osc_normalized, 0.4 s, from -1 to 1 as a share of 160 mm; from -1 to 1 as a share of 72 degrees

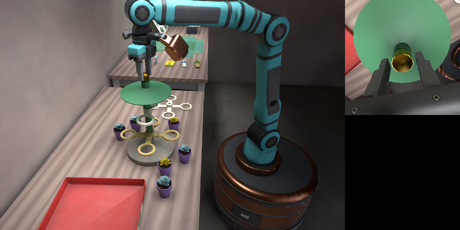R 701 81 374, 0 0 -100, -67 -75 0, 41. Base. Camera 779 913 747, -18 -81 -56, -97 22 -1

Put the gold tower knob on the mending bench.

[0.001, -0.001, -0.004, -0.004, -0.003, -0.665, 0.26, 0.000, 0.000, 0.000]
